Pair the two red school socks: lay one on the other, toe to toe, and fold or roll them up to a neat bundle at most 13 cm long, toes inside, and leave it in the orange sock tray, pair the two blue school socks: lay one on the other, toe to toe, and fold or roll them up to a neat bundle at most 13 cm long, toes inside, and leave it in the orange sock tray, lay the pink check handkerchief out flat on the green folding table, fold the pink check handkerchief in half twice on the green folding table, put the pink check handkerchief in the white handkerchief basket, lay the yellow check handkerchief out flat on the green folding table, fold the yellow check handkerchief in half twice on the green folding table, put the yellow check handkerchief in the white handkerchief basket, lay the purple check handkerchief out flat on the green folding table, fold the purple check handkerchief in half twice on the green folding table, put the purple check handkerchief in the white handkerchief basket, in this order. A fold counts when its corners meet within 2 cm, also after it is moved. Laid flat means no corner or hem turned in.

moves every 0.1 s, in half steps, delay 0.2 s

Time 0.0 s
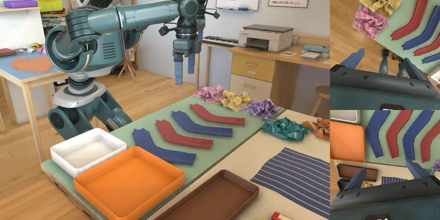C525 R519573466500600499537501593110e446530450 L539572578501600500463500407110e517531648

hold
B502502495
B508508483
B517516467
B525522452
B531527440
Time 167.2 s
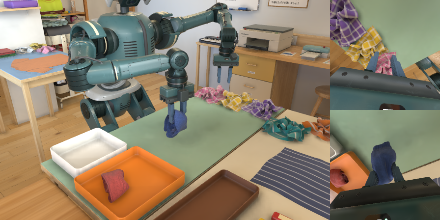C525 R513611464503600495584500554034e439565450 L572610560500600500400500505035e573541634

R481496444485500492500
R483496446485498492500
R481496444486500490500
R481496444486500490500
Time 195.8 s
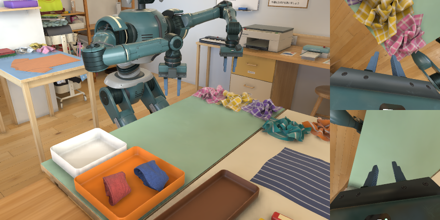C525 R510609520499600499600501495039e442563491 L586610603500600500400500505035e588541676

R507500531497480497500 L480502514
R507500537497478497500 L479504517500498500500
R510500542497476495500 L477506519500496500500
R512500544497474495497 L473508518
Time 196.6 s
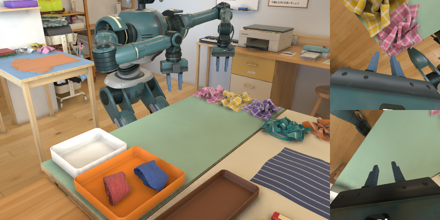C525 R513609535506600496597496526036e451563492 L577612609500600500400500501032e586544682

R514500543497474495500 L480514514
R514502541497474495497 L481514512500498500500
R514504541497474495500 L483514512500496500500
R514502541497474495500 L485514511500496502500
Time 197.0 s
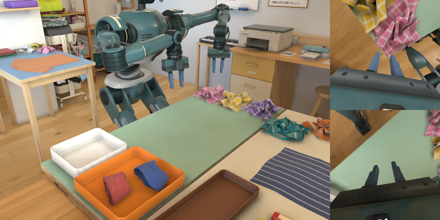C525 R516610545509599495590494544036e459564493 L573615612500600498400500499029e585546685

R514502541497474495500 L487516509500496502500
R515502539497474495500 L488516507500496500500
R517502537497474495500 L488516507498496500500
R517504537497474497500 L490520508496498499500
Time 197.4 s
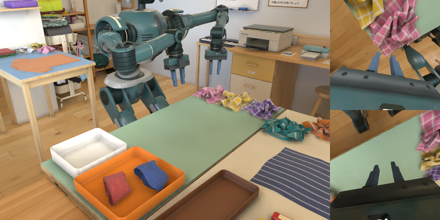C525 R518610552513599494580493559033e467564496 L570618614500600498400500496029e585548687

R517504537497474497500 L490524506496498501500e497520514
R517504537497474495497 L491526504496498501500e497524512
R519504538497474495500 L493524504496498501500e495524511
R519504538497474495500 L493524504496498499497
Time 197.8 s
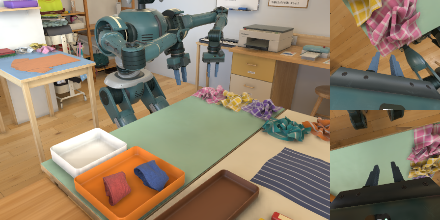C525 R522611562517598495565493576033e475564500 L567622616500600496400500494029e584551689

R520504536497474495500 L495522503496498499500
R520504536499474496500 L498518501496498499500
R520506534499474496500 L498516501
R522506536497474495500 L498512500498500500500
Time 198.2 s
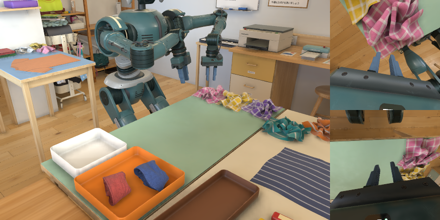C525 R527612570521598496548493587030e482564504 L565628617501600493400500492026e584555691

R522506536497474495500 L500508500498500500500
R522506535497474495497
R523506533497474495500
R523508533497476495500
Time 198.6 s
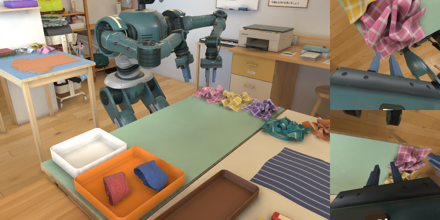C525 R531613577524597499532493594030e488565509 L565630617501600492400500492026e583556691

R523518533496478493500
R525530533494482490500
R523542531494484490500
R522548528496484491500
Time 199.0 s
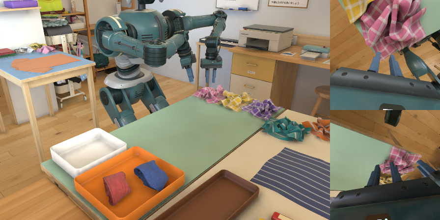C525 R536616585529596501512495599027e494565514 L565631617501600491400500491026e583556691

R518546525496486493500
R517540521498488493500
R514532518497492495500
R509524513499494496500
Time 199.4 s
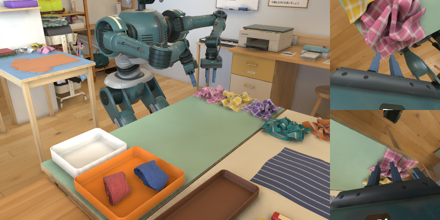C525 R541625591535594501500499600027e498569520 L565631617501600491400500491026e583556691

R504512507
R502504500
hold
hold
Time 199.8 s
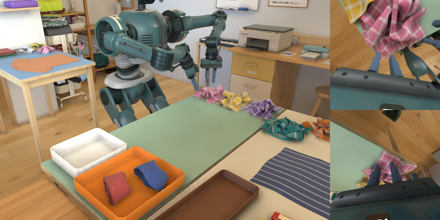C525 R543630594537593502495500600027e499572522 L565631617501600491400500491026e583556691

R502504500 L500504502
R503508503 L500508502
R503512505 L501514504
R503514505 L501518504
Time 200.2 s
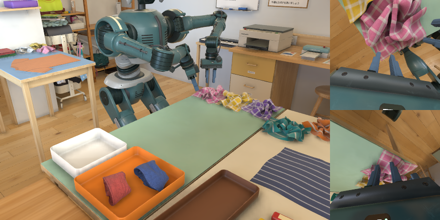C525 R544631594537593502495500600027e499572522 L565631617501600491400500491026e583556691

R505518503 L500518506e499512504
R505518503 L501518504e500512502
R503518503 L499520504
R501518502 L500520502
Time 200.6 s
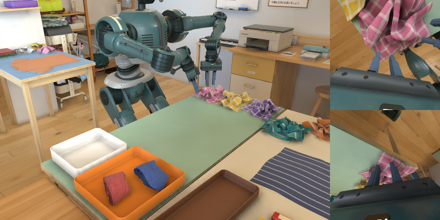C525 R544634595537593502495500600027e500574523 L565634618501600491400500491026e583557692

R501518502 L500520500
R502516500 L500518500
R502514499498500500500 L500516500
R502510499 L500510500
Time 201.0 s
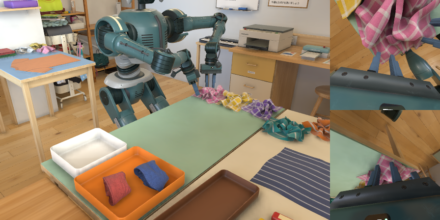C525 R545638596537593502495500600027e500576524 L565639618501600492400500492026e583559691

R500506500 L500506500
R500506500500500500497
hold
hold
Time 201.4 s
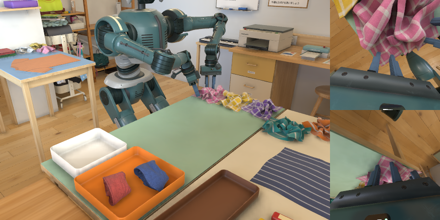C525 R545639596538593501495500600027e500576525 L565641618501600491400501491026e584559690

hold
L500502500500500502500
hold
hold
L500504500
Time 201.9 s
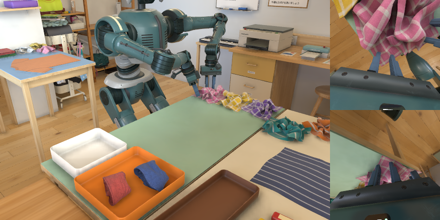C525 R546639596538593502495500600025e500576525 L565641618501600491400500491026e584559690

hold
L500506500
hold
hold
R500506500500500502496 L500506500500500500495
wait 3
R499506498500500500495 L500506502500500502495
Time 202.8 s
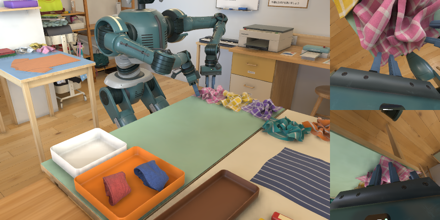C525 R546639596538593502495500600021e500576525 L566641618501600491400501491021e584559690

hold
hold
hold
R500506498500500502495 L498506501502500500495
hold
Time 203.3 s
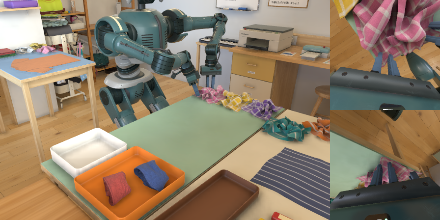C525 R546639596538592502495500600016e500576525 L566641618501600491400500491016e584559691

hold
L500506500500500502500
R499506498500500500497 L500506500500500502497
R499506498500500500497 L500506502500500502504
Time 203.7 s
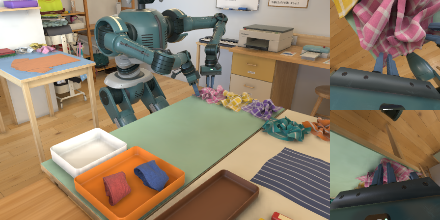C525 R546639596538593502495500600011e500576525 L565641618501600492400501491011e584559690

L498506501500500500509
L498506501
R500508500500500502495 L498506501500500502495
hold
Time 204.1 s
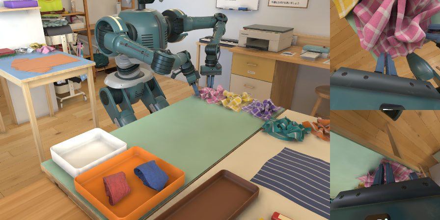C525 R546639596538592502495500600007e500576525 L566641618501600491400500491007e584559690

hold
hold
hold
hold
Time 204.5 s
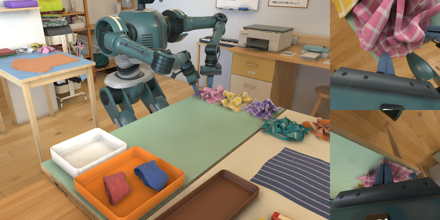C525 R546639596538592502494500600002e500576525 L565641618501600491400500491000e584559691

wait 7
L500506502502500500500
hold
hold
hold
hold
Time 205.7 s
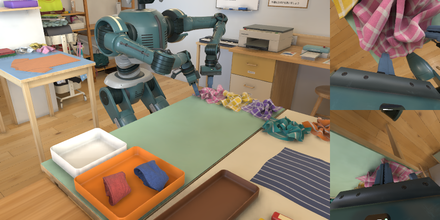C525 R546639596538593502494500600002e500576525 L565641618501600491400500491000e584559690

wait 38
R499498498 L500498500
R497490495 L500488500
R497480495 L500480500
R497474497 L500474498
R497474497 L500474498
R497480497 L500480498
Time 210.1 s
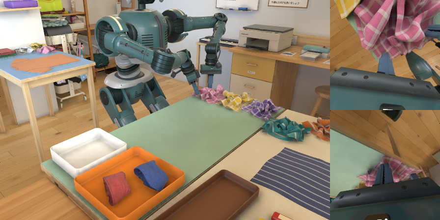C525 R545638595537593502495500600002e500575524 L565639618501600492400500491000e584559691

R499488498 L500490500
hold
hold
L500500498
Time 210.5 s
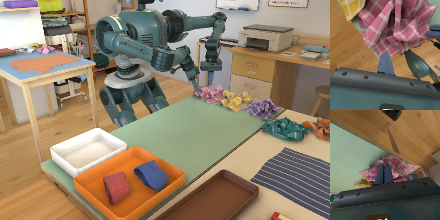C525 R544633595538593502495500600002e500572523 L565634618501600492400500491000e583558692

hold
L500500500500500500507
L500500500500496500500
L498502500500492500510
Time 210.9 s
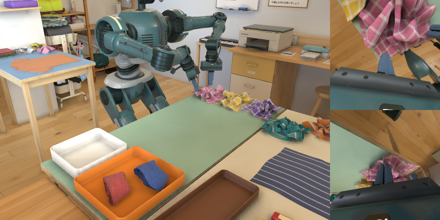C525 R544633595537593502495500600002e500572523 L566634618501600492400500491000e583558692

L496502501502488500500
L496504501502486500510
L498506500502484500500
L498506500502484500510
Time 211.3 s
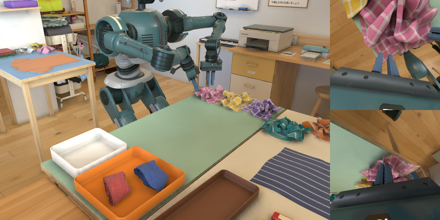C525 R544633595537593502495500600002e500572523 L565634618501600492401500486014e583558692

L498508500504484501500
L498510501504486501506
L498514501502488500500
L498518500500490500500
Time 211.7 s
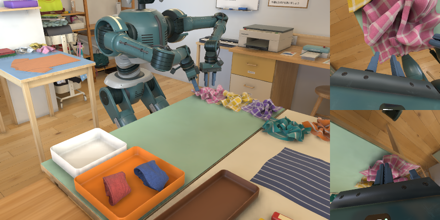C525 R544633595537593502495500600002e500572523 L565636618501600494404500473036e584558689

L500522500
L500522500
L500516500
hold
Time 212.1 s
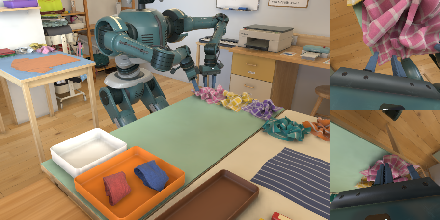C525 R544633595537593502495500600002e500572523 L564640618502600495405500468037e585559688

hold
hold
L500504500500500500495
hold
hold
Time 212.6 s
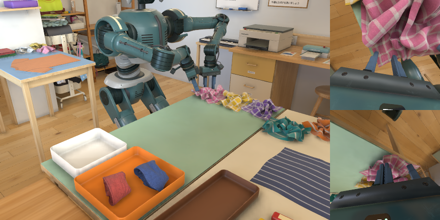C525 R544633595538593502495500600002e500572523 L564641618502600495405500468036e586560687

L500504500500500502500
L500504500500500502495
hold
hold
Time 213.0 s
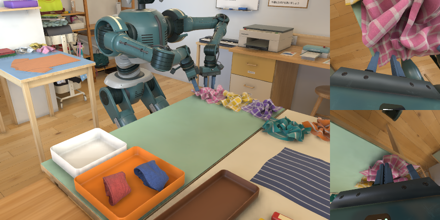C525 R544633595538593502495500600002e500572523 L565641618502600495405500467029e586560687

hold
L498504500500500500496
hold
hold
hold
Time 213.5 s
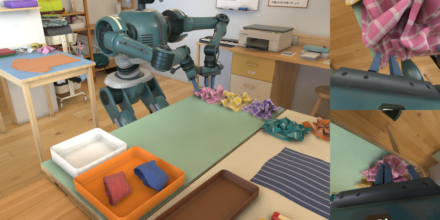C525 R544633595538593502495500600002e500572523 L564641618502600495405501467024e586560687

L500504502500500502496
hold
hold
hold
L500504500500500500495
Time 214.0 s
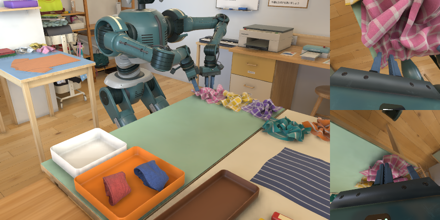C525 R544633595538593502495500600002e500572523 L564641618502600495405500467020e586560687

hold
hold
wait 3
L500504500500500502495
hold
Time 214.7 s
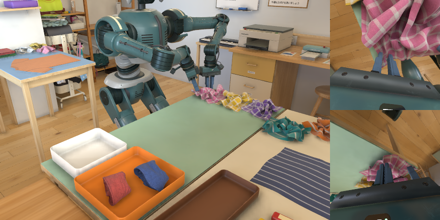C525 R544633595538593502495500600002e500572523 L564641618502600495406500467015e586560687

hold
hold
L500504502500500500497
hold
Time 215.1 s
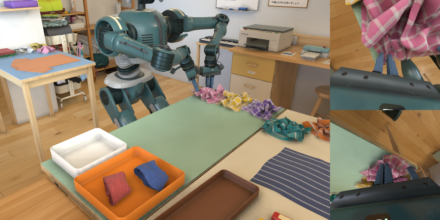C525 R544633595538593502495500600002e500572523 L565641618501600495406500467011e586560687

hold
hold
L498504500500500500495
hold
hold
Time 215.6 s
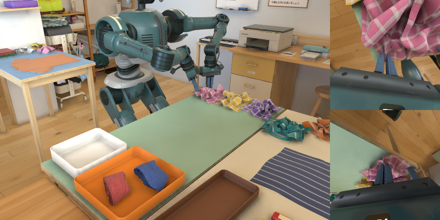C525 R544633595538593502495500600002e500572523 L565641618502600495406500467003e586560687

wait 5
R499498496 L500498500
R497494489 L500492498
R493490486 L503484495
R491488485 L503480495
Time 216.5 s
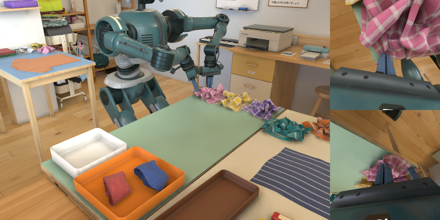C525 R544633594537593502495500600002e500572523 L564641618502600495406500467002e586560687

R492486482 L503476495
R491484477 L502472492
R489482477 L502470490
R489478477500502502500 L503468488
